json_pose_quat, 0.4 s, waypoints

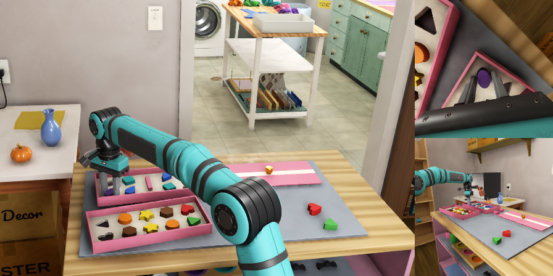R 731 543 40, 0 0 -100, 51 86 0, 34. Base. Camera -559 338 852, 90 -5 -44, -4 -100 4
{"arm": {"position": [0.731, 0.543, 0.040], "rotation": [0.001, 0.263, 0.965, 0.000], "gripper": 0.034}, "base": [0.000, 0.000, 0.000]}

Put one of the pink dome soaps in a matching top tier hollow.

{"arm": {"position": [0.732, 0.538, 0.069]}}
